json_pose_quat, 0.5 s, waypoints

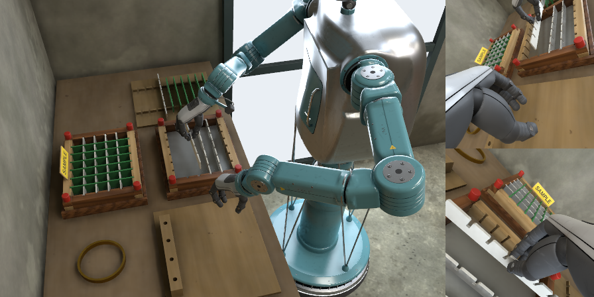R 504 15 107, 2 -3 -100, 99 16 1, 2, tips 15 38 125, 21 55 126, 4 55 126. L 413 334 138, 0 0 -100, -74 68 0, 33, tips 15 -23 124, 21 -71 125, 4 -71 126. Base. Camera 507 1091 1065, -7 -72 -69, -100 10 0
{"right": {"position": [0.504, 0.015, 0.107], "rotation": [0.017, 0.649, 0.761, -0.005], "gripper": 0.002, "thumb": [0.015, 0.038, 0.125], "index": [0.021, 0.055, 0.126], "middle": [0.004, 0.055, 0.126]}, "left": {"position": [0.413, 0.334, 0.138], "rotation": [0.002, 0.402, -0.916, 0.000], "gripper": 0.033, "thumb": [0.015, -0.023, 0.124], "index": [0.021, -0.071, 0.125], "middle": [0.004, -0.071, 0.126]}, "base": [0.000, 0.000, 0.000]}

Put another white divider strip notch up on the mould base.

{"right": {"position": [0.503, 0.018, 0.099], "rotation": [0.016, 0.648, 0.761, -0.004], "gripper": 0.000, "thumb": [0.015, 0.041, 0.124], "index": [0.021, 0.052, 0.125], "middle": [0.004, 0.054, 0.125]}, "left": {"position": [0.414, 0.333, 0.138], "gripper": 0.034}}
